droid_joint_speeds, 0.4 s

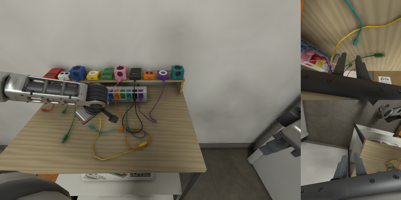R joints 84 54 -79 122 88 -88 16, 392 -167 194, 11 14 -98, -78 63 0, 19. L joints 77 75 -104 122 47 -93 135, 342 427 70, 9 55 -83, -99 16 1, 25. Torso joints 464. Base. Head 25 42. Camera 116 35 503, 67 31 -67, 42 -91 0

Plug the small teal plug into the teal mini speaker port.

[0.00, 0.00, 0.00, 0.00, 0.00, 0.00, 0.00, 0.83, -0.04, 0.02, -0.02, 0.04, -0.05, 0.02, 0.06, 0.77, 0.000, 0.000, 0.000, 0.000, 0.00, 0.00]
